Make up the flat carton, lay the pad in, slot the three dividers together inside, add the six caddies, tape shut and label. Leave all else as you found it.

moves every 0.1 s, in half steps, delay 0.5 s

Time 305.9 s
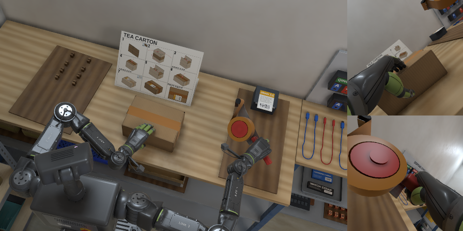C560 R617858421543577546565438543000t501551616i519531578m505542579r492527577l481527576e555833316 L492881441536579550455562436073t515497625i521410625m504408625r488409621l473407608e403840445

R468554414485532539500e490492484
R472534442489522530500
R482518465492512519500
R490506487 Lm501530495
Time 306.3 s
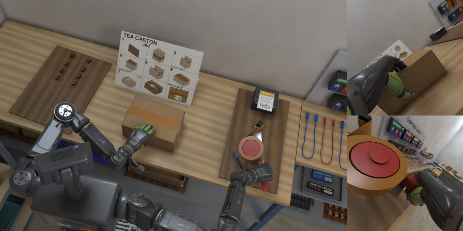C560 R619880396524594523593471523000t501551616i519531578m505542579r492527577l481527576e552828311 L492881441536579550455562436073t515497625i521409625m504408625r488409621l473407608e403840445

R497500498500502503500
Li501505500
R499496504503500500500
R499494504
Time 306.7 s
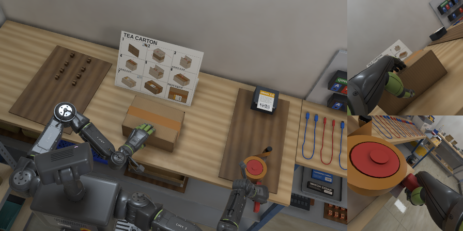C560 R612893377500600509600500501000t501551616i519531578m505542579r492527577l481527576e550825308 L492881441536579550455562436073t515497625i521409626m504408625r488409621l473407608e403840445

hold
R500494503504500501500
R499502502 L497516498e500514500
R499512502504500498500 L497492498e490526503
